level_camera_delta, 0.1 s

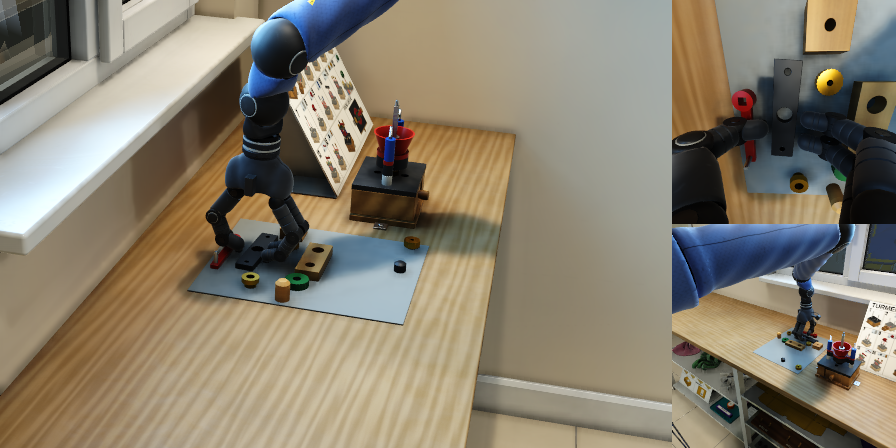R -90 801 1591, -4 100 1, 96 4 -29, 36, tips 0 -30 159, 15 28 160, -15 28 160. Base. Camera 814, 2 42 91, 100 -6 0

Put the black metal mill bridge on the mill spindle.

R500500500500500500499t500502500i500498500m500498500 B500500500
